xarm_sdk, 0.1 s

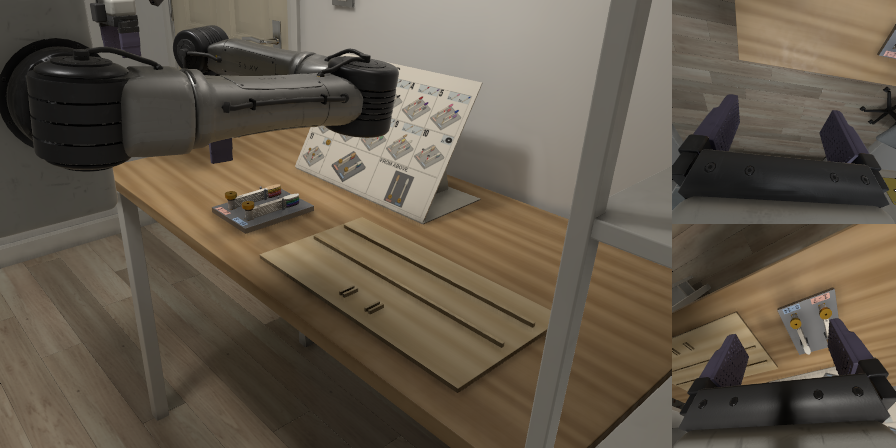R 336 69 179, 1 0 -100, 18 98 0, 93. L 332 443 304, 0 0 -100, 0 -100 0, 94. Base. Camera -146 -890 538, 56 70 -44, 78 -63 0
right.set_servo_cartesian([336.4, 69.0, 179.4, -180.0, 0.5, 169.5])
right.set_gripper_position(840)
left.set_servo_cartesian([331.7, 443.0, 303.8, 180.0, 0.0, 0.0])
left.set_gripper_position(850)
base.move(0.0, 0.0, 0.0)

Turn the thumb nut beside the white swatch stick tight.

right.set_servo_cartesian([335.1, 68.8, 180.4, -180.2, 0.1, 171.0])
right.set_gripper_position(849)
left.set_servo_cartesian([331.6, 443.0, 304.2, 180.0, 0.0, 0.0])
base.move(0.0, 0.2, 0.0)
